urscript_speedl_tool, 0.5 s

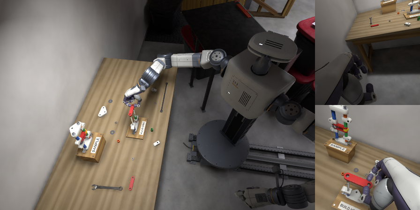R -180 949 627, -4 91 -40, -99 3 16, 6, tips 18 31 107, 18 60 108, 7 45 63, -10 43 56, -22 41 51. L 357 1018 194, -11 94 33, 97 3 23, 16, tips 18 -26 107, 17 -68 108, 6 -44 74, -10 -40 66, -21 -39 59. Base. Camera 1157, -3 83 56, 100 4 0

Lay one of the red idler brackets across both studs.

speedl(in_tool([-0.005, -0.001, 0.013, 0.00, 0.00, 0.00]), a=5) # right
rq_move(255) # right
set_thumb([0.000, 0.000, 0.000]) # right
set_index([0.000, 0.000, 0.000]) # right
set_middle([0.000, 0.000, 0.000]) # right
set_ring([0.000, 0.000, 0.000]) # right
set_little([0.000, 0.000, 0.000]) # right
speedl(in_tool([0.000, 0.000, 0.000, 0.00, 0.00, 0.00]), a=5) # left
rq_move(215) # left
set_thumb([0.000, 0.000, 0.000]) # left
set_index([0.000, 0.000, 0.000]) # left
set_middle([0.000, 0.000, 0.000]) # left
set_ring([0.000, 0.000, 0.000]) # left
set_little([0.000, 0.000, 0.000]) # left
set_base([0.000, 0.000, 0.000])
